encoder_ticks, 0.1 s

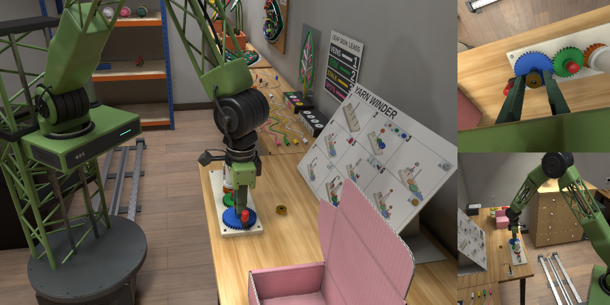R joints 7 38 110 0 32 134, 798 -93 52, 0 0 -100, -63 77 0, 35. Torso joints 585. Base. Camera 1128 -697 580, -45 75 -48, 86 51 0
2129,2481,3302,2045,2408,3569,35,585,0,0,2048

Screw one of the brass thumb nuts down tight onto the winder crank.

2130,2481,3302,2046,2408,3341,35,585,0,0,2048
